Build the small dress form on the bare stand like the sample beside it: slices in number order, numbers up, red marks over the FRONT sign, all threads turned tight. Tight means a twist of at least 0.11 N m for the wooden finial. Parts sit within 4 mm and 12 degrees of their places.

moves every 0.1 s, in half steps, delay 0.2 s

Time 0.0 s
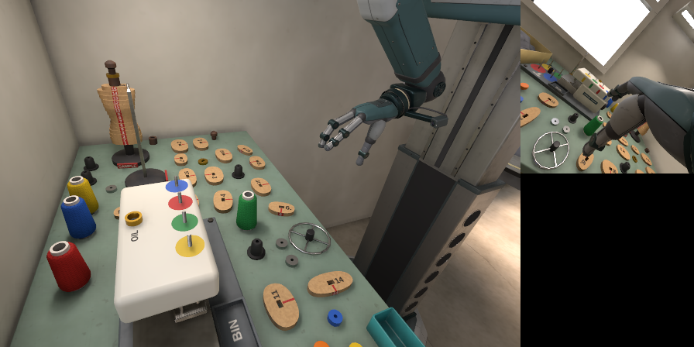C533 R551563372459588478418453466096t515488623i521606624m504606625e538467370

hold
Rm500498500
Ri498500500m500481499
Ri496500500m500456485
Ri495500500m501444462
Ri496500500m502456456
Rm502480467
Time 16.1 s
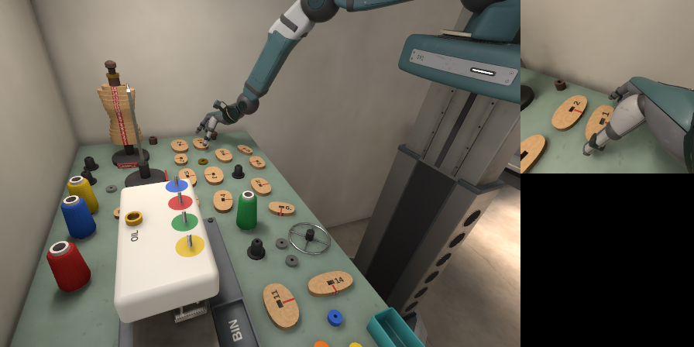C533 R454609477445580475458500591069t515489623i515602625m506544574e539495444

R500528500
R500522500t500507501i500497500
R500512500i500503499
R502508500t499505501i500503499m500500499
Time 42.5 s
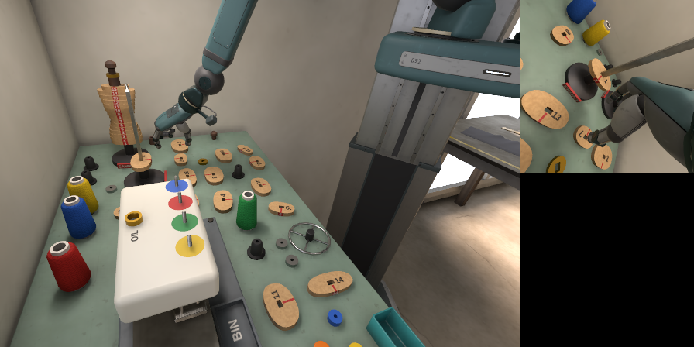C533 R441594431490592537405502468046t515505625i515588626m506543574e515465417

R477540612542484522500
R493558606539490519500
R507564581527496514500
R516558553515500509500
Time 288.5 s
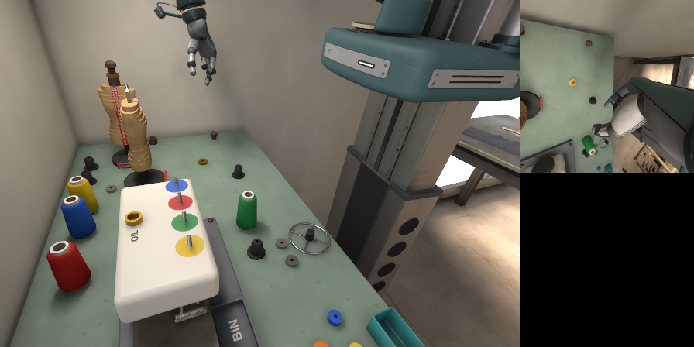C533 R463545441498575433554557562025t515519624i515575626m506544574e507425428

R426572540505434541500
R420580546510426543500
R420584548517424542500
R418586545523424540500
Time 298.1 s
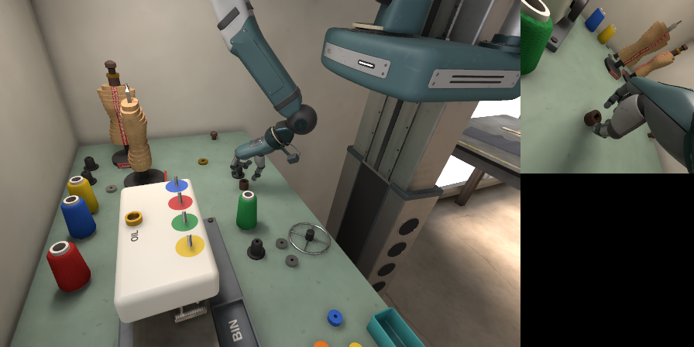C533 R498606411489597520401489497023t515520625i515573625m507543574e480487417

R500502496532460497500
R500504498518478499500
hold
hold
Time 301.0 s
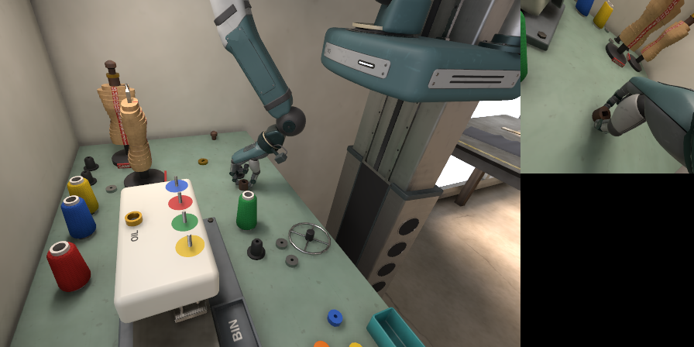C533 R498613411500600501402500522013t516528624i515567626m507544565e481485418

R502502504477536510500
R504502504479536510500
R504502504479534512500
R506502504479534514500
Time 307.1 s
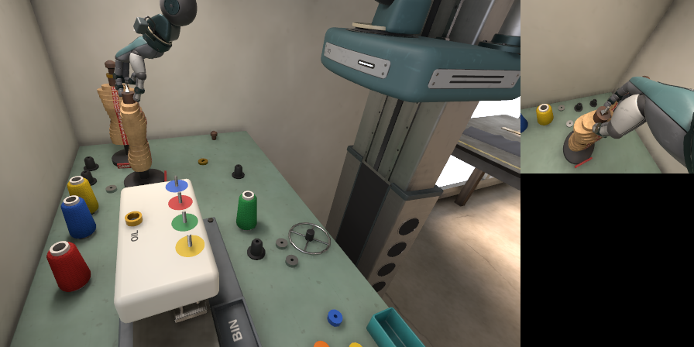C533 R425552411485596475412499548024t515520625i515574626m506543574e500425408

Rt500478497i501518497
hold
hold
Rt500499500
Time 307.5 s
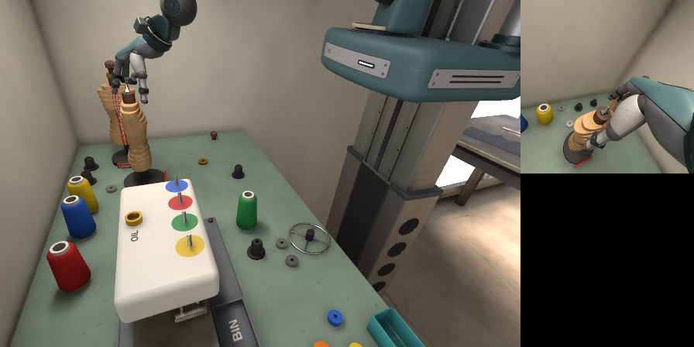C533 R425552411485596475412499548066t515492624i515603625m506543574e500425408

hold
R505498506502500500500
R512492519502502498500t501502501i500498501
R525514538504504496500t500514502i499483500
R535556557506506497500i500483499
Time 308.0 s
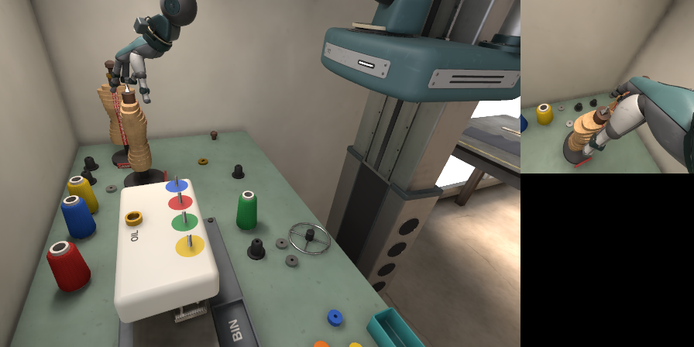C533 R425552411485596475412499548072t515487623i515606624m506543574e500425408

R545594562506506497500t500512500i500486496
R549610560506506497500t500508496i501488484
R554614557506506497500t500509490i501489484
R556614555504508498500t500512483i500494490
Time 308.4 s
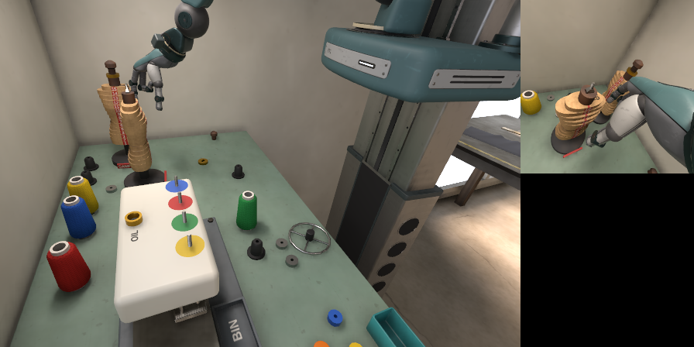C533 R432561421487597479414499551050t515501625i515588623m506543574e497430414

R560612555504510498500t500510485i500498495
R564610555504512498500t500504492i500499499
R570606554504512498500t499500500i500500499
R574604552502512496500t500503500i500496499m500500498
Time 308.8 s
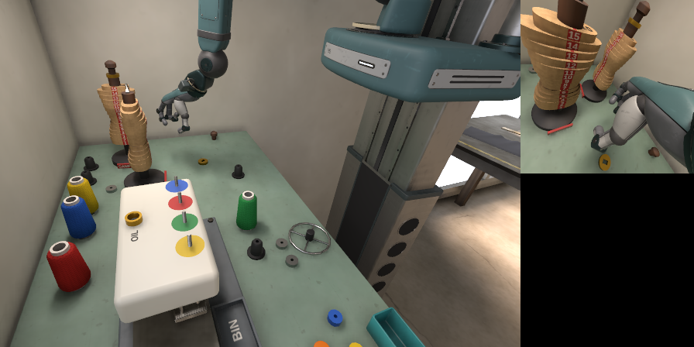C533 R444586433488598483417499556032t516514610i516578609m506543574e489448424

R561594543502510496500t500502499i500498499m500500499
R544582528502508498500t501504498i501496499m500500497
R525554516t501500498i500502500m500500501
R511524507
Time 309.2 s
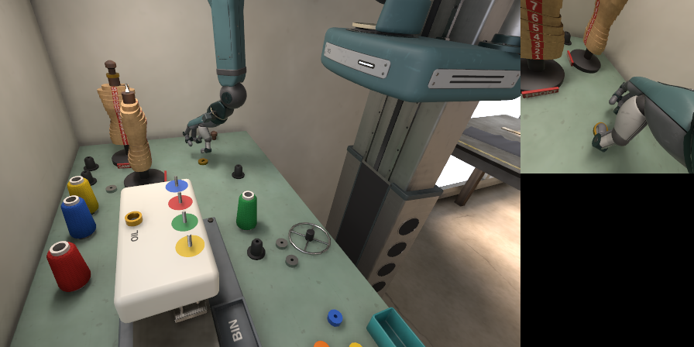C533 R457607442489598486422500562027t515517608i516575607m506543573e487468435

hold
hold
hold
hold
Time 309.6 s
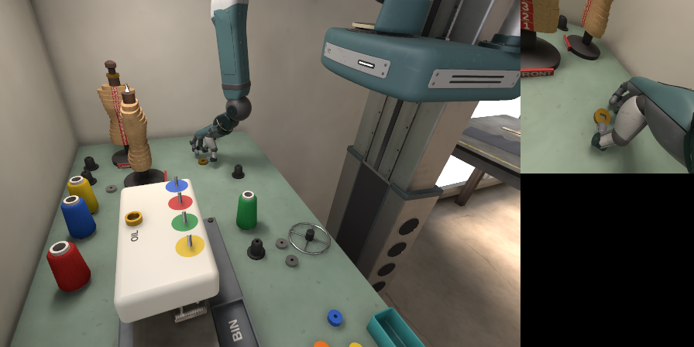C533 R461615444489598487423500564028t516517607i516577607m506543574e488475437

R500518500t500505500i500496501
R500536502
R500530500i500495501
Rt501503500i501495500
Ri501495500
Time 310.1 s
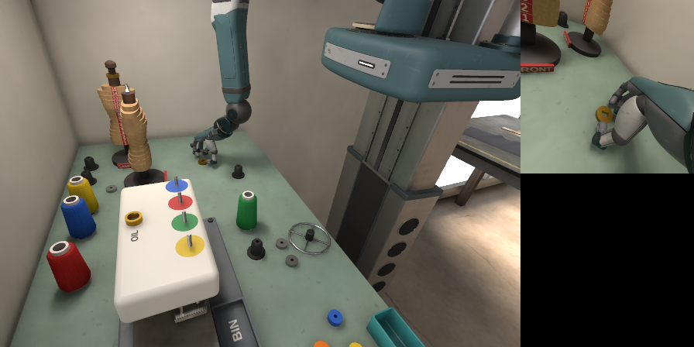C533 R461618444489599487423500564024t516520607i516574608m506543574e487479438

Ri501495500
Rt500501500i500495500
Rt500500499i500499499
R500500500500498498500t500503499i500498498m500500498
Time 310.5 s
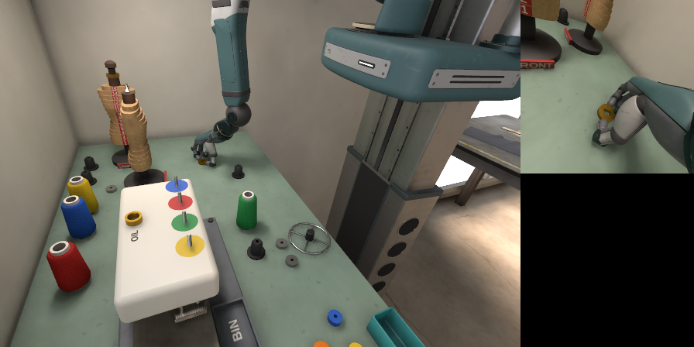C533 R461619444489599487423500564019t517522606i517569608m506543574e487480438

R500500500506488495500m500500497
R498500502515476491500t500504499i501496499
R498500500519468488500m500500497
R498500500521466488500m500500497
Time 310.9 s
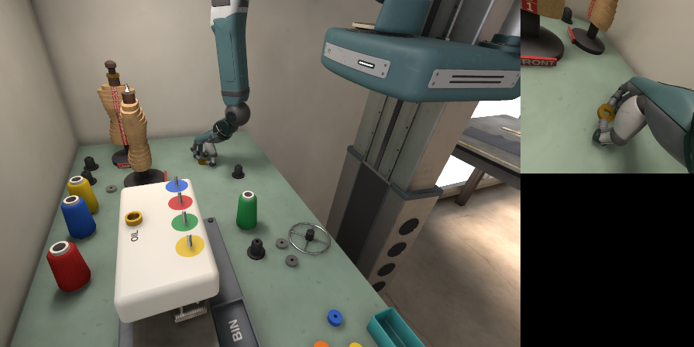C533 R461620444492599490420500559017t517524606i517568607m506543572e487480437

R500500498521466490500m500500497
R500500498521466490500t500501500i500497500m500500497
R500500498523466492500
R500500498525466494500t499500500
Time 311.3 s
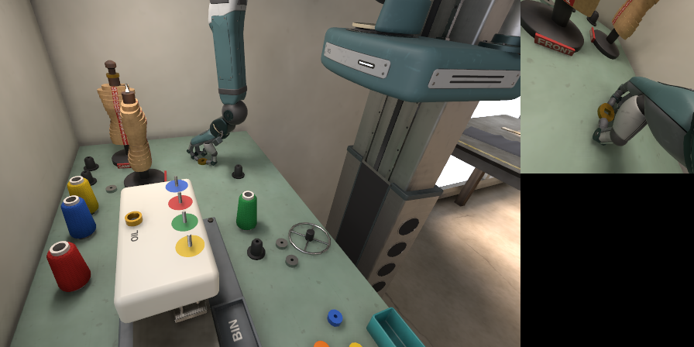C533 R461619445501600504408500538017t517524606i517568608m506543568e487479436

R500502498525466494500
R500502498525468494500t499501499
R500500498520474498500i501496499
R500494498514482499500t500502499m500501499
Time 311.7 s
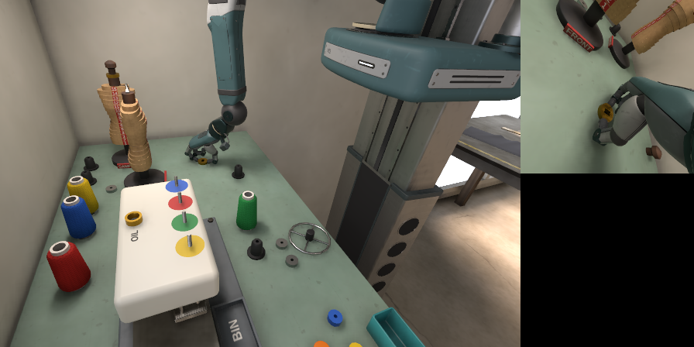C533 R461619446503597522401500514017t517524607i517568608m506543567e486479435

R498482498508490499500
R493466493502496500500i500497499
R480440478498494500500t500501500
R465416463496492500500m500500501
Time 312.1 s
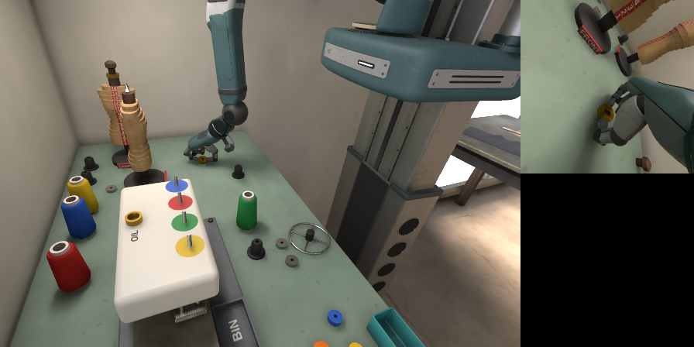C533 R460616445501595531400500502018t517524606i517568608m506544566e486478434

R452402452494492501500t500501499
R444396449492494501500
R442390455490498501500
R443384463488504501500t500502499i501496499
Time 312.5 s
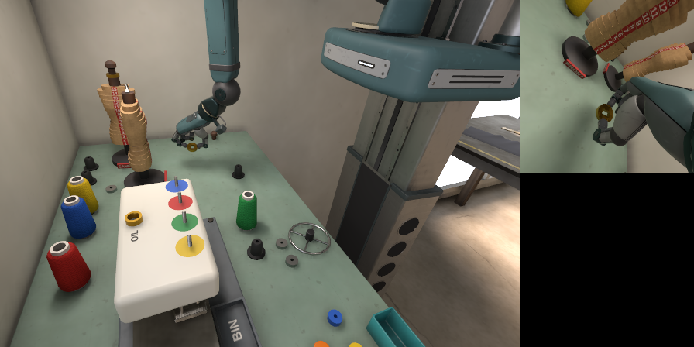C533 R452599437499596528400500497017t517524607i517568608m506544567e485462427

R446380475488508501500m500500499
R447378484488510501500
R446380479488506499500m500500498
R445386465490502499500i500496498
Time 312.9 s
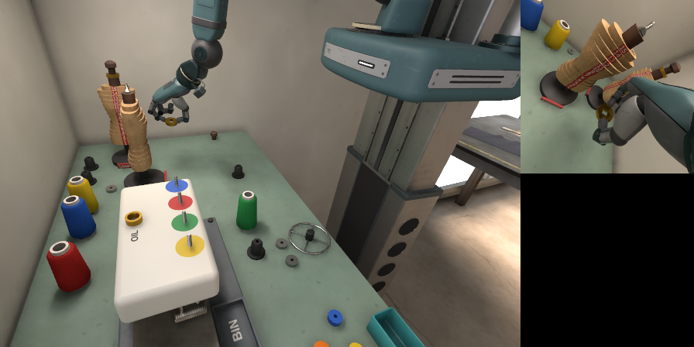C533 R441574431499598520400498500017t517524607i517568608m506544567e491440419

R444398443494492500500
R448412425498486498500
R458434426500484498500
R471454437500486498500
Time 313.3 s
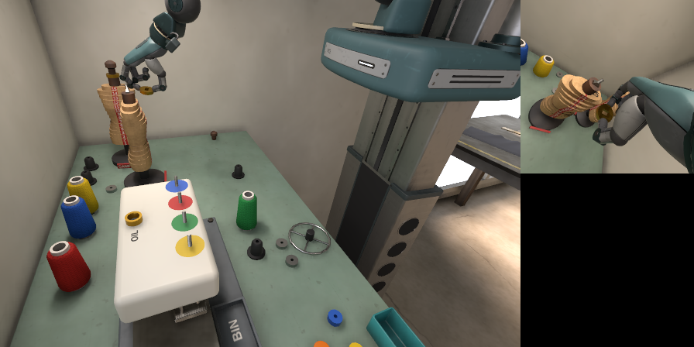C533 R429551422499599515400499499017t517524607i517568608m506544565e501424411

R485476463
R493492483
hold
hold
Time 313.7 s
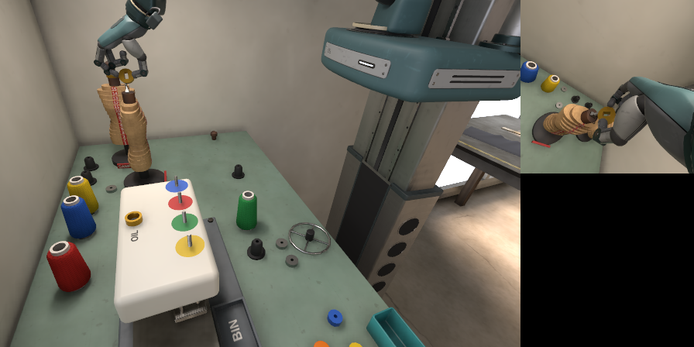C533 R424543412499599515400500491017t517524607i517568608m506544565e505419405

R504484502
R511476509498504500500
R534504525492516497500
R555546541488526495500
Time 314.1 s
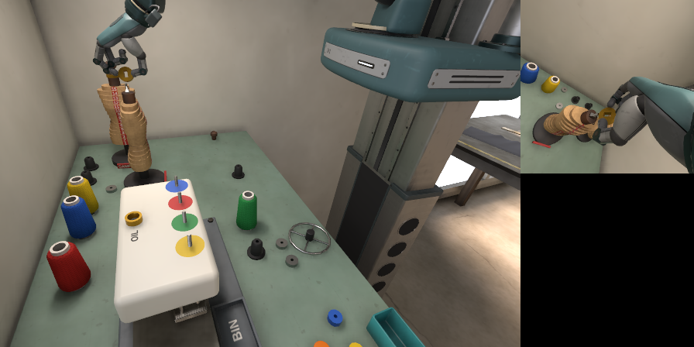C533 R424541412499599515400500491017t517524607i517568608m506544565e506419405

R562584547484532497500
R558602545482536499500t499502498i500497499
R549616536482538503500t499501498i500498499m500500501
R540620527482536504500
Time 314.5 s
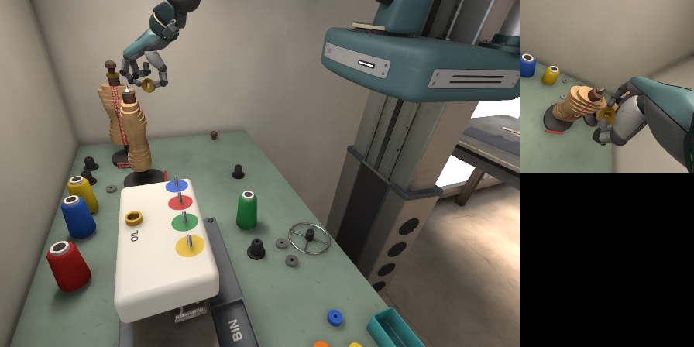C533 R435552419503600505401502510017t517524607i517568608m506544565e505420409

R533626515483532509500m500500502
R530626506483530511500t500502499i501496499m500500501
R538624499485526511500i501495499
R548618496485524511500t500503499m500500499
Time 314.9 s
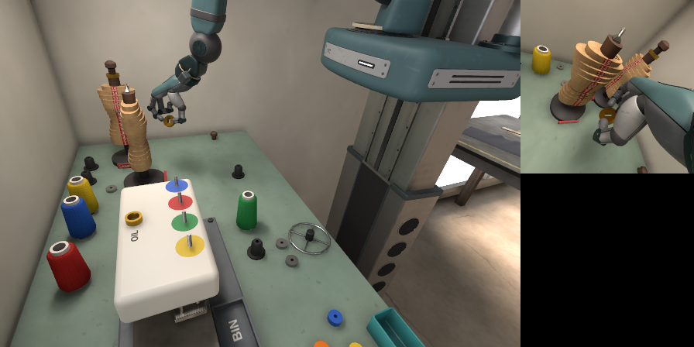C533 R443578423498600491406501534018t517524606i517568608m506544566e493437416

R565608493487524509500m500500498
R577596492487522509500
R571578494490516505500t499502499
R554558496494512503500t499501499i500496498m500500501
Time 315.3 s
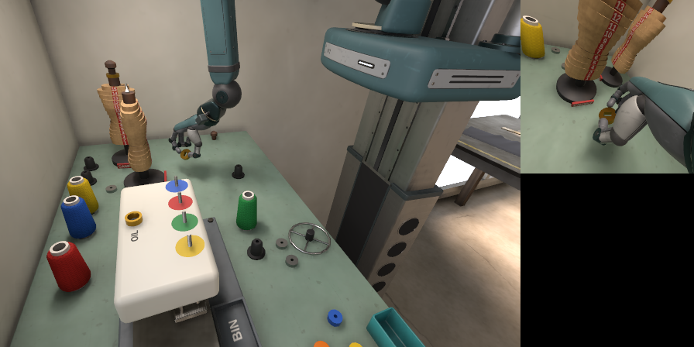C533 R454602421489598482414500551017t517524606i517568609m506544565e483461420

R530532498m500500502
hold
Rt500501499m500500502
hold
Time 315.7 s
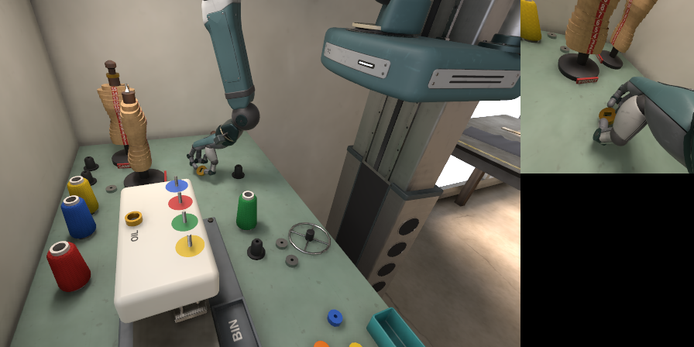C533 R463612420485597479418500557017t517524606i517568608m506544566e482476422

R500500500
R500510500
R500520500
R502520502
R503512506500502500500
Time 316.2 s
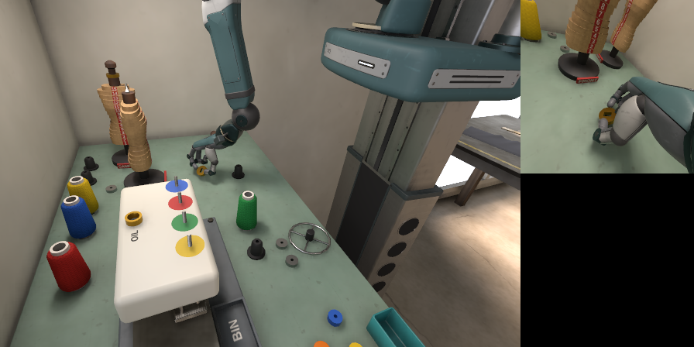C533 R463613420485597479418500557017t517524607i517568608m506544568e481477422

R505510506
R503510506
R502508504504496496500
R502504502508490495500
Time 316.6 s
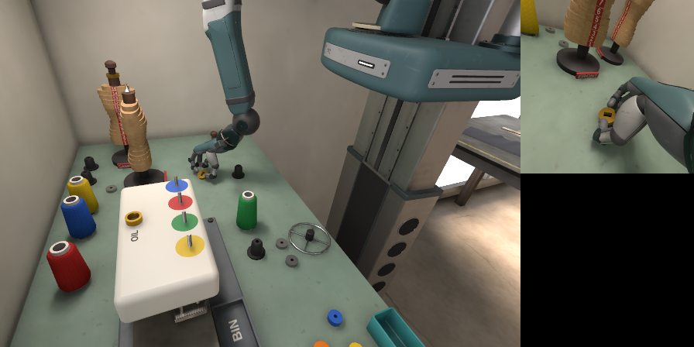C533 R464617421485597479418500558017t517524607i517568608m506544568e482480423

R500502500515480491500
R498502498519470490500
R498500498523466488500
R498500498523464490500
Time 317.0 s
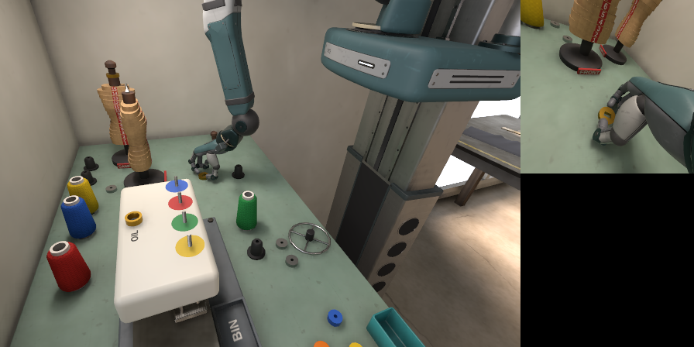C533 R465618421490598483414500551017t517524606i517568608m506544568e482480423

R500500498525464492500
R500500496525464494500
R500502496524464496500
R500502496524464496500
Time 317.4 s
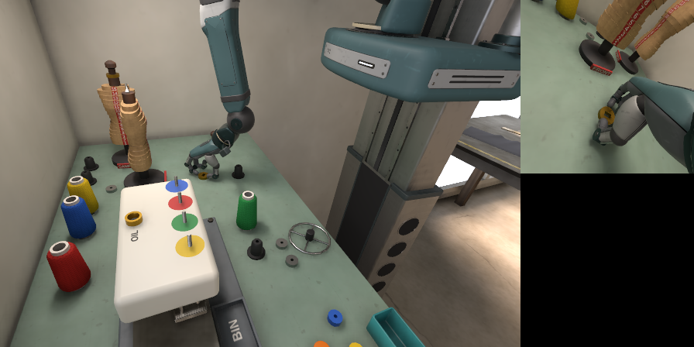C533 R465618422500600499404500527017t517524606i517568608m506544568e481478421

R502502496524466498500
R500502496522470500500i500497499
R500500498514480501500t500501500i500499500
R500500500t500499500i500501500
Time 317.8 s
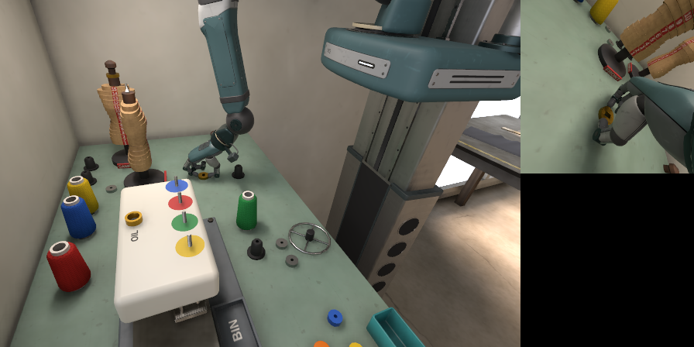C533 R465618422500599517400500502017t517524606i517568608m506544568e481478419

Rt500496500i500503500
Rt499494501i500506500
Rt499494500i499508499m500499503
Rm500499505
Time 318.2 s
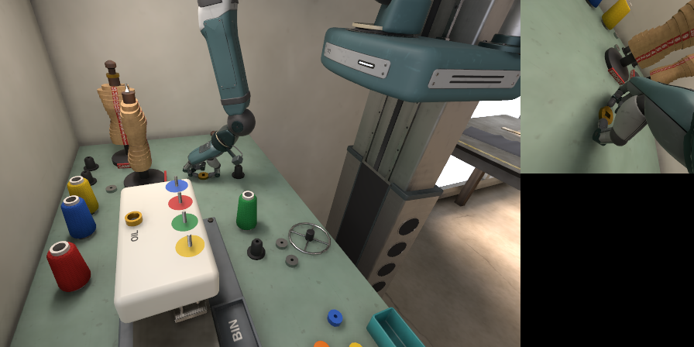C533 R465618422498597524400500493019t517523606i517569608m506544568e481479419

Rm500500505
R500500500500500500500m500500504
hold
hold
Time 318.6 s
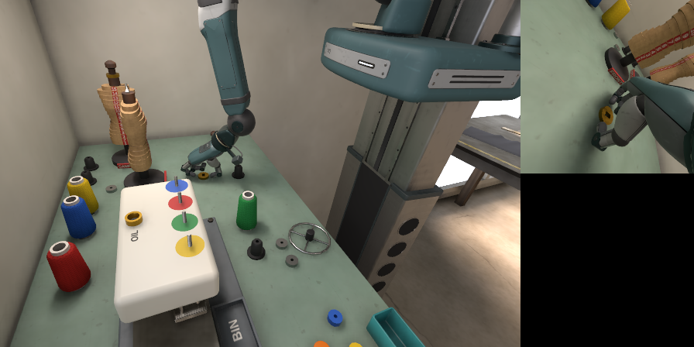C533 R465618422498597523400500493028t516517607i516577607m506543572e481479419

R500500502488516499500
R500502506476534500500
R499502510466550503500
R501502510461558507500
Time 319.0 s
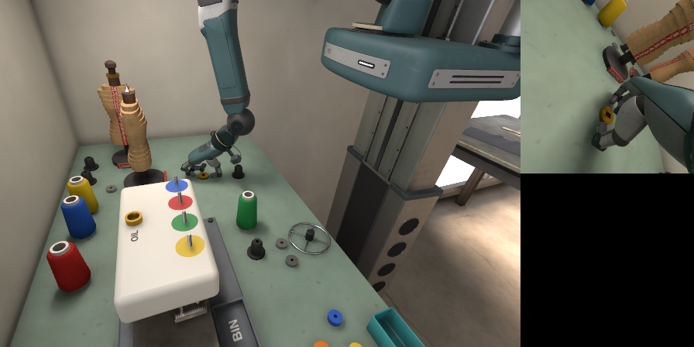C533 R465618422500598518400500501028t516517606i516577607m506543574e481479419

R501504508467552507500
R500508506477536506500t500505500i500495500
R500506504488518505500
hold
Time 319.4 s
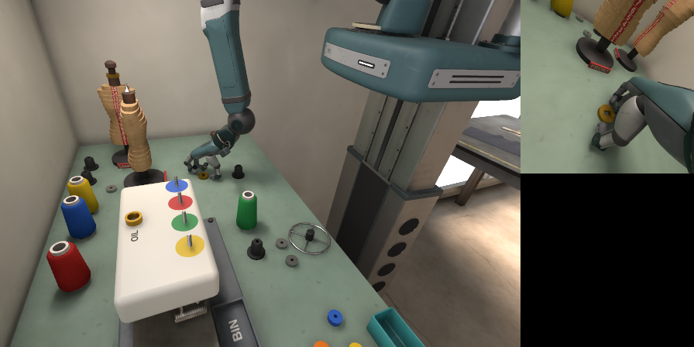C533 R465619423498600493407500536028t516517606i516577607m506543574e482479422

R500502502500500500500t501503500i501495500
Ri501495500
hold
Rt500497500i500500501
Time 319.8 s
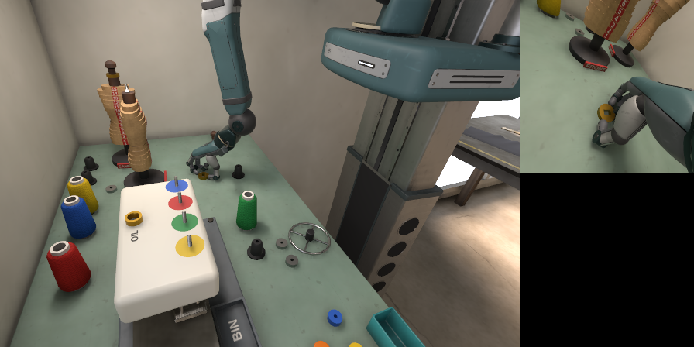C533 R465620423496599490409501541020t517522606i517571607m506543574e482480423

Rt500499500i500499500m500500499
Rt499501499i500498499m500500497
Rt500504499i500496499
Rm500500497
Rt500503500m500500497
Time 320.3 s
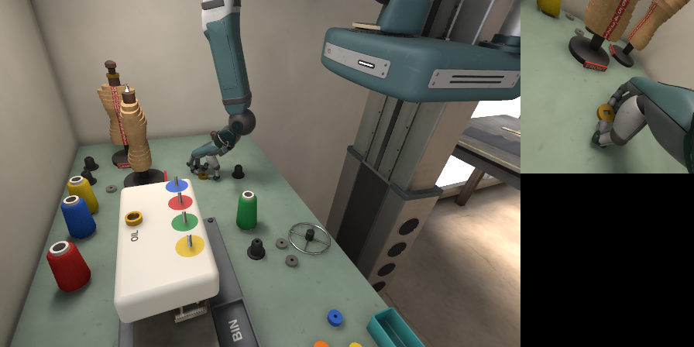C533 R465620423496599491409500541020t517521606i517568607m506543572e482480423

Ri501496499m500500497
R500498500t500501500i500497500m500500497
R500492500m500500497
R498480500m500501498
R494460498
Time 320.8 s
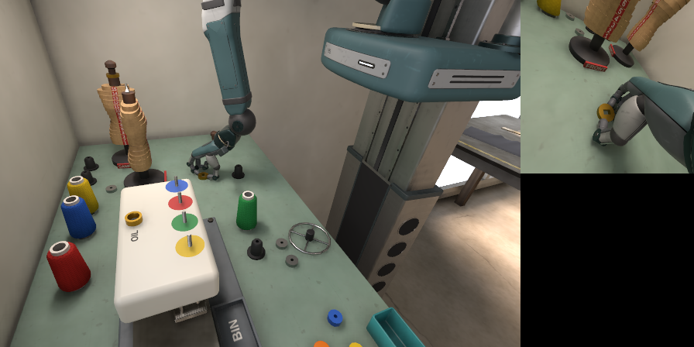C533 R465619423496599491409500541017t517523606i517568608m506543568e482480423

R488438495m500500501
R469410491498498502500
R451388488498496502500
R441378485498496500500
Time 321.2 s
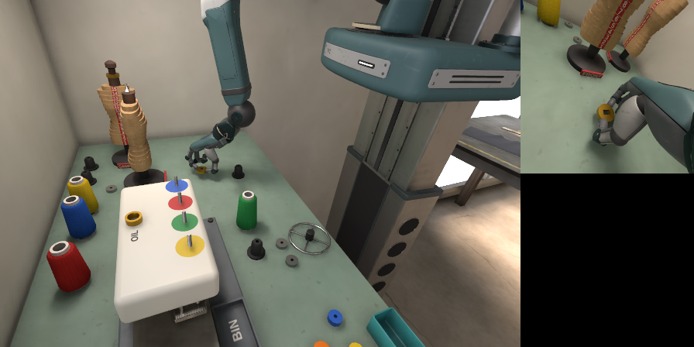C533 R464612423496599490409500541018t517523607i517568608m506544566e482472423

R439374485496496500500i501496498
R441372487
R441372489496498500500m500500499
R439374487t500502499
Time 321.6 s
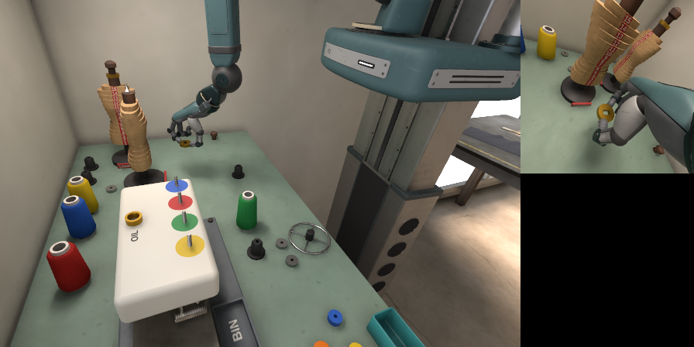C533 R452587420495599489408500539018t517523607i517568608m506544567e487447417

R435376483496498500500m500501498
R428384476496496500500
R422394469498494500500m500501498
R428412468498494502500
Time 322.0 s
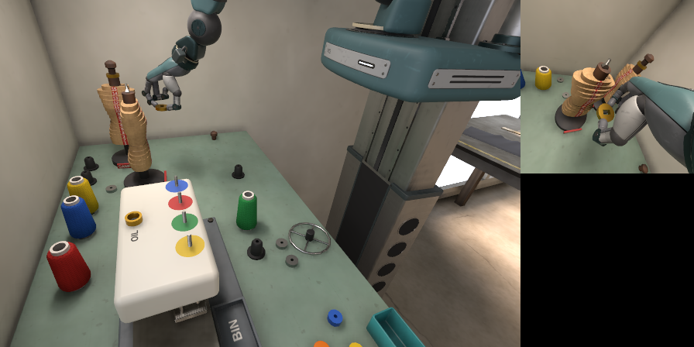C533 R439560418496599486407501537018t517523607i517568608m506544566e500426412

R444434471498494502500
R469464481
hold
hold
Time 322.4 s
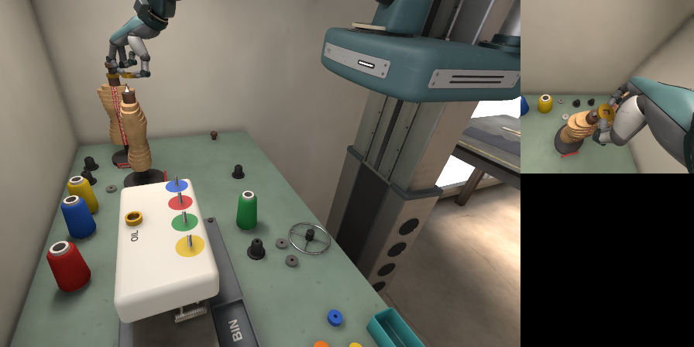C533 R425542412496599485406501534018t517523607i517568608m506545565e507418407

hold
R500500500
R500502500
R500516502500498500500
R500532502502498498500
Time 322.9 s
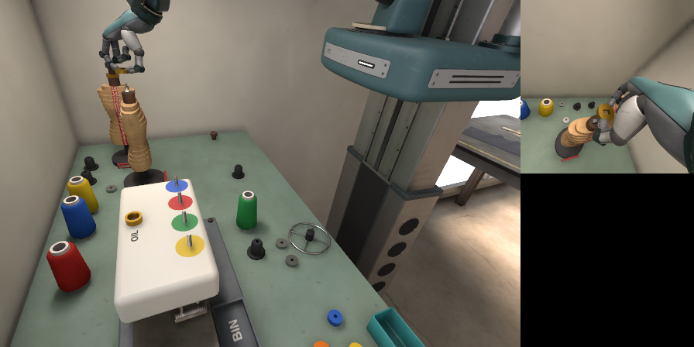C533 R424540411496599485406501533018t517523607i517568608m506545564e507418406

R500534502
R500528500t499501499
R500524500t499500499i500497499m500499501
R502524500m500499502
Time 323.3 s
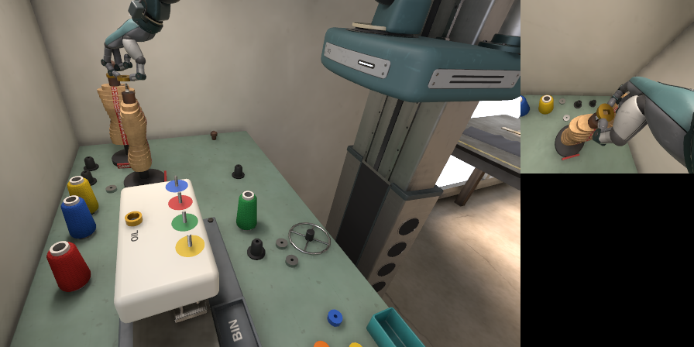C533 R424545411497599485405502532018t517523607i517568608m506545564e504421407

R500522500m500499503
R500520500i501498500m500500502
R500512500i500499500m500500499
Rt500499500i500501500
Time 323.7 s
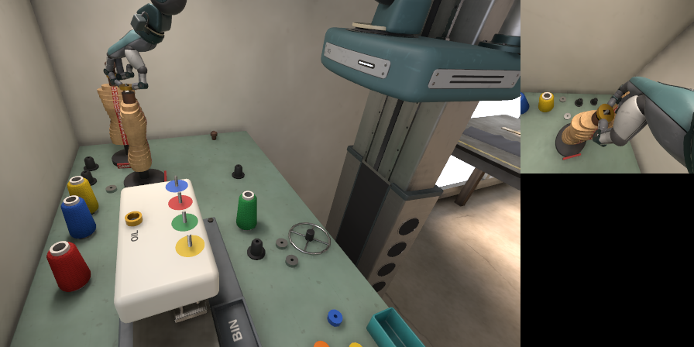C533 R424550411497599485405502532018t517523606i517568608m506544566e501424407

Rt500497500i499503499
Rt498495501i499505500
Rt499494501i499508500m500500504
Rt500497500i499505500m500500506
